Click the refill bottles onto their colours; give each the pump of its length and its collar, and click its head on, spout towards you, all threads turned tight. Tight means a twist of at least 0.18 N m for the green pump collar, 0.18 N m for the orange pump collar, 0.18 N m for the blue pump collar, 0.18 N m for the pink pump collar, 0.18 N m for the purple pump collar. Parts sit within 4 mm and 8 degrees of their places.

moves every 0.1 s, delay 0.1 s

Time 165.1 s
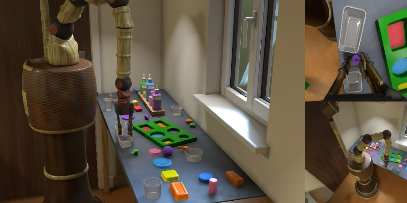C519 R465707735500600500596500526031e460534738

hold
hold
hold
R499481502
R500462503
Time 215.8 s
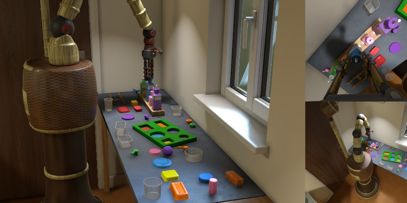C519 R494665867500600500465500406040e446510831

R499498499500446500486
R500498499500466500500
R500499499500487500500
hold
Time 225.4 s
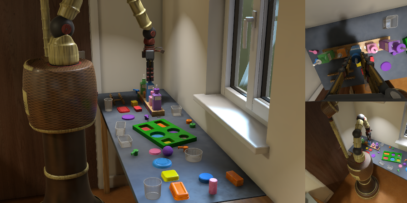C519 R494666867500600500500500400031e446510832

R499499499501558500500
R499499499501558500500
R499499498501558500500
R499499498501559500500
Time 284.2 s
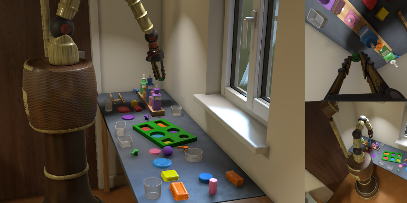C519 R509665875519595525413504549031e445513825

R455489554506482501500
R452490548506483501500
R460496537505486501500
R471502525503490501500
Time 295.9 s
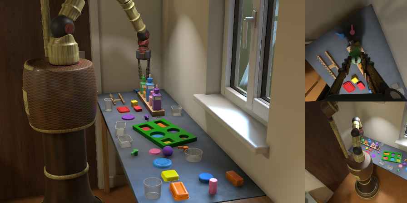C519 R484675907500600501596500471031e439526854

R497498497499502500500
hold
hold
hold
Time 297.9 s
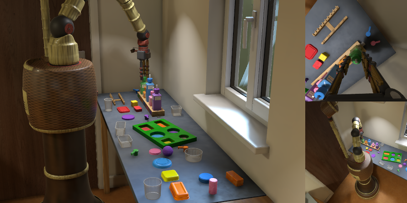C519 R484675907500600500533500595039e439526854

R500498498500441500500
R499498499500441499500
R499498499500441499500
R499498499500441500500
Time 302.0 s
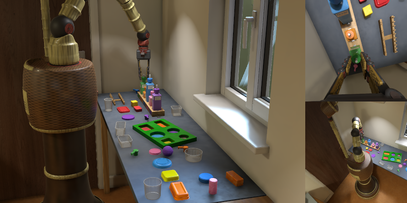C519 R484675908500600501400500509031e439526854

R497498496500559501500
R497498496500559501500
R497498497500559501500
R496498497500559502500
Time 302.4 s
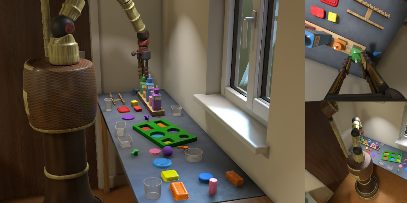C519 R484676907501600500443500582031e439526854

R496498497500559502500
R496498497501559502500
R496498498501559501500
R496498498501559501500
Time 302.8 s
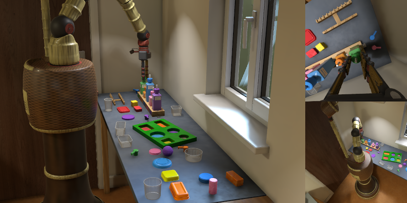C519 R484676907501600500526500597031e439526854

R497498498501559501500
R497498499501559501500
R497498499501559501500
R497498499501559501500
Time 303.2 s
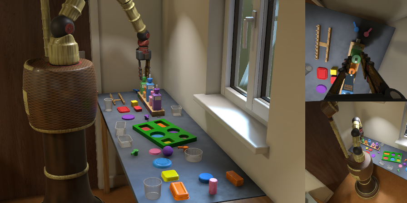C519 R484676907500600500591500542031e439526854

R497498499501559500500
R498498499500555500510
R498498500500535501509
R498498499501513500500
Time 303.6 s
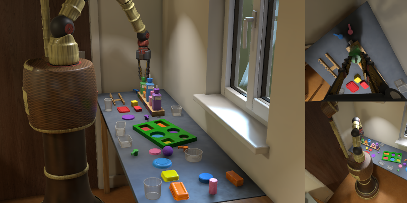C519 R484676907500600499593500464031e439526854

R499498499501502500500
R499498498500500500500
hold
R499499498
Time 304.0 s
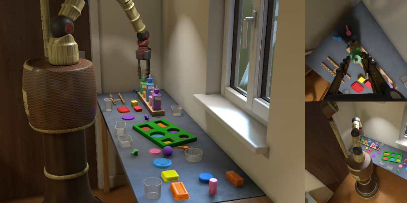C519 R484676907500600500591500459040e439526854

hold
hold
hold
R499498499500476500500
R499498499500452500500
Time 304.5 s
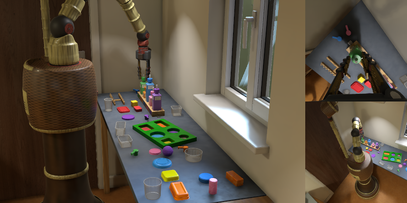C519 R484676907500600500591500459040e439526854

R500498499500442500500
R500498498500442500500
R499498498500442500500
R499498499500441500500
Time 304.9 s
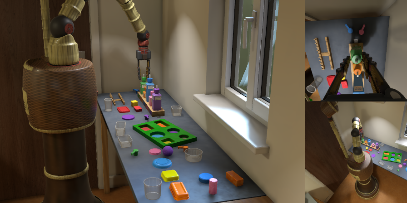C519 R484676907500600500594500534040e440526854

R499498499500441499500
R499498499500442499500
R499498498500442500500
R500498498500441500500
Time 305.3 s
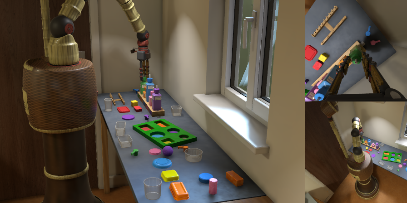C519 R484676907500600500535500594040e439526855

R500498498500441500500
R499498499500442500500
R499498499500442500500
R499498499500441499500
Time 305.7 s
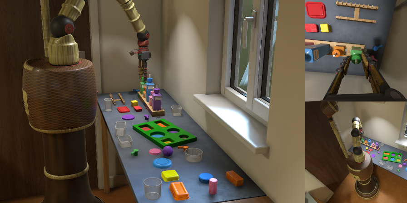C519 R484676907500600500451500587040e440526854

R500498499500441499500
R499498498500442500500
R499498498500442500500
R500498499500442500500
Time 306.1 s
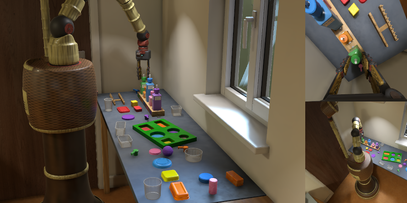C519 R484676907500600500402500519040e440526854

R500498499500441499500
R499498499500441499500
R499498499500442499500
R499498499500442500500
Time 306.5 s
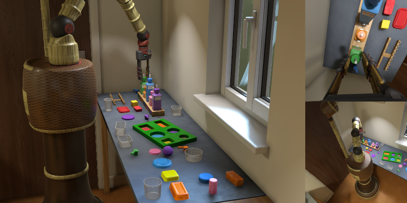C519 R484676907500600500422500438040e439526854

R499498498500441500500
R499498498500441500500
R499498499500442499500
R499498499500446499486
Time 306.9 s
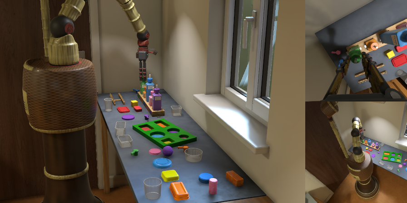C519 R484676907500600500497500400040e440526854

R499498499500465500500
hold
hold
hold
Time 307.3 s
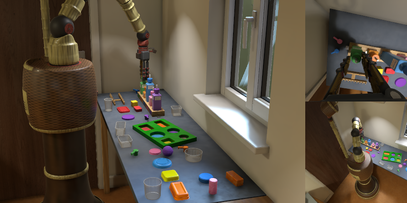C519 R484676907500600500547500412038e439526854

hold
hold
R500498498500500500492
hold
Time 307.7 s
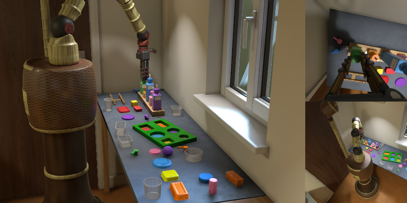C519 R484676907500600500547500412031e439526854

hold
R499498499500524500500
R499498499500548500500
R499498498500557500500
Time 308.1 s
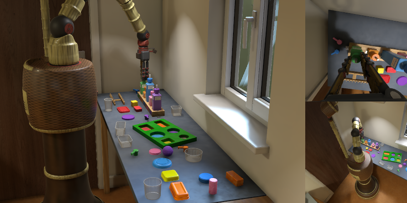C519 R484676907500600500535500406031e440526854

R500498498500558500500
R500498498500559500500
R499498497500559500500
R499498497500558500500
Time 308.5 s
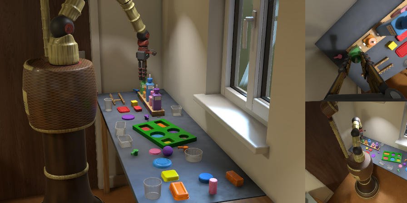C519 R484676907500600500452500412031e439526854

R499498497500558501500
R499498496500559501500
R498498496500559500500
R498498496500559500500
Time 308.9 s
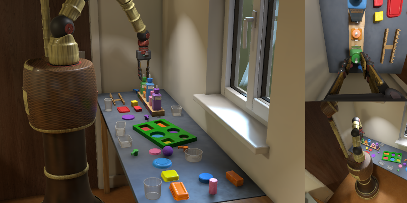C519 R484676908500600500402500479031e440526854

R498498496500558501500
R497498496500558501500
R497499496500559501500
R497499497500559501500
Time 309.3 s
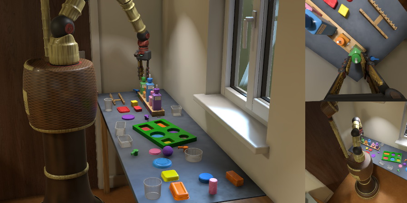C519 R484676907501600501421500561031e439526854

R496499497500558502500
R496499497500558502504
R496498497501559501500
R496498498501559501500
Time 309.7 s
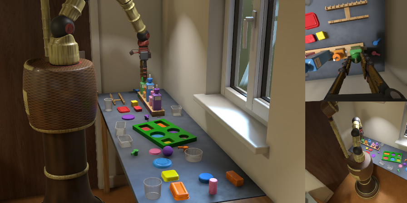C519 R484676907501600500495500600031e439526855

R496498498501558501500
R497498499501558501500
R497498499501559501500
R497498499501559501500
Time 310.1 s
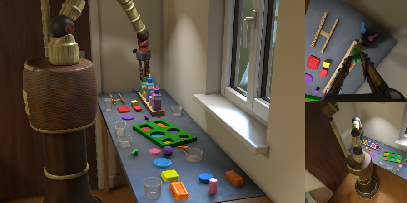C519 R484676907501600499573500569031e439526855

R497498499501558501500
R498498499501558501500
R498498499501555500510
R498498500501535500508
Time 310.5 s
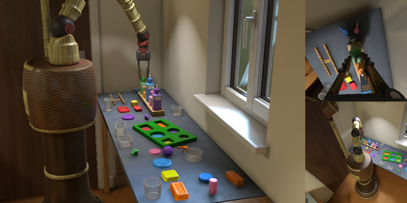C519 R484676907500600500599500489031e440526855

hold
R499498499500502501500
hold
hold
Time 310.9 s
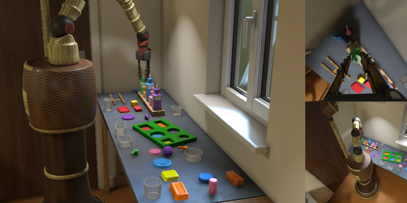C519 R484676907500600500591500459040e440526855

hold
hold
R499498499
hold
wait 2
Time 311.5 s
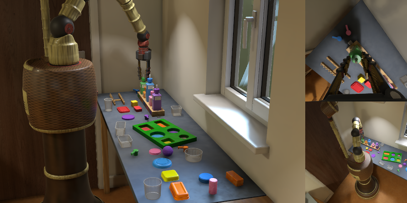C519 R484677907500600500591500459039e440527855

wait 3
R500498499500476499500
R500499499500452499500
R499499499500443500500
R499498498500442500500
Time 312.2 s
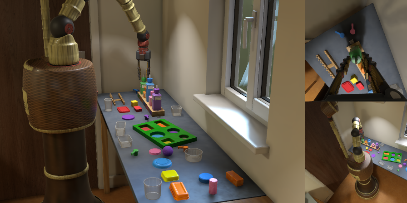C519 R484677907500600500600500492039e440527855

R499497499500442500500
R499498499500442500500
R499498499500442500500
R500498498500442500500
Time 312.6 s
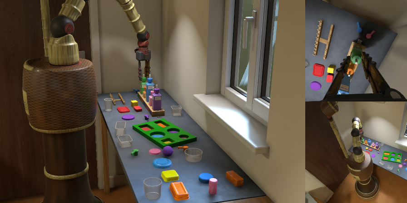C519 R484677907500600500571500570039e440527855

R500498498500442500500
R499498498500442500500
R499498499500442500500
R499498499500442499500
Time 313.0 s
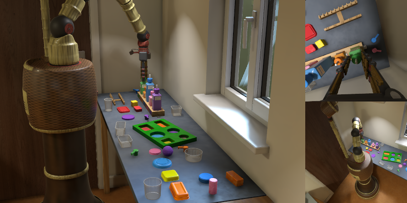C519 R484677907500600500494500600039e440527855

R499498499500442499500
R499498499500443500500
R500498498500443500500
R500498498500442500500
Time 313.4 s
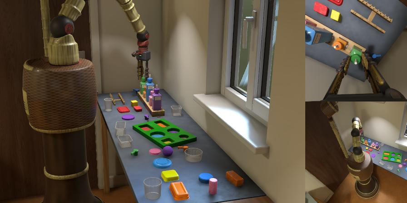C519 R484677907500600500421500561039e440527855

R499498499500442500500
R499498499500442500500
R499498499500442499500
R500498499500442499500
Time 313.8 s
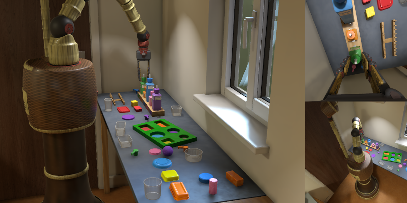C519 R484677907499600500402499480039e440527855

R499498499500442500500
R499498498500442500500
R500498498500442500500
R500498499500442499500
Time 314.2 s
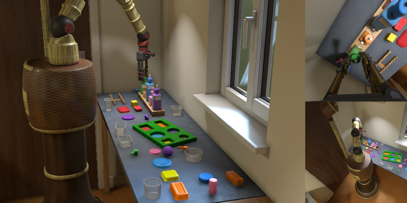C519 R484677907500600500451500413039e440527855

R499498499500442500500
R499498499500446500486
R499498499501466500500
hold
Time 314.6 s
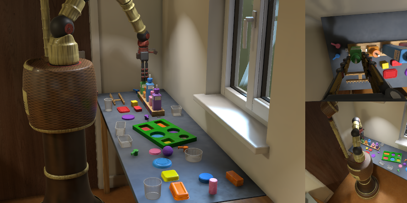C519 R484677907500600499532500405039e440527855

R499498498500498500500
hold
hold
hold
